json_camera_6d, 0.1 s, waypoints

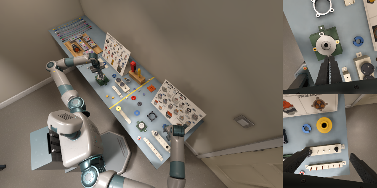R 211 344 975, 1 49 87, 42 79 -45, 128. L -405 -178 1323, 1 49 87, 87 -44 24, 5. Base. Camera 1173, -1 -49 -87
{"right": {"position": [0.211, 0.344, 0.975], "rotation": [0.908, -0.368, 0.200, 0.419, 0.788, -0.451], "gripper": 0.128}, "left": {"position": [-0.405, -0.178, 1.323], "rotation": [-0.501, -0.751, 0.430, 0.865, -0.440, 0.240], "gripper": 0.005}, "base": [0.000, 0.000, 0.000]}

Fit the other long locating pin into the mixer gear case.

{"right": {"position": [0.211, 0.344, 0.975], "rotation": [0.908, -0.369, 0.200, 0.420, 0.788, -0.450], "gripper": 0.128}, "left": {"position": [-0.405, -0.178, 1.323], "rotation": [-0.503, -0.748, 0.432, 0.864, -0.439, 0.245], "gripper": 0.015}, "base": [0.000, 0.000, 0.000]}
